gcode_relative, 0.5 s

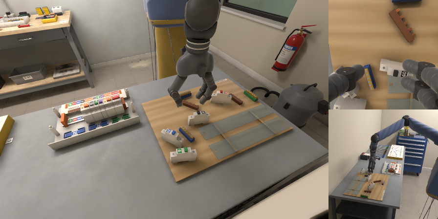R 800 -34 990, 0 0 -100, -26 97 0, 59, tips 0 -41 177, 15 40 178, -15 39 178. Base. Camera 1186 -134 1337, -70 1 -71, 5 100 -3

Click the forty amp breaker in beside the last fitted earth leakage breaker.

G91 G1 X5.2 Y33.7 Z-15.5 A0.1 B-0.1 C5.3 S59.3
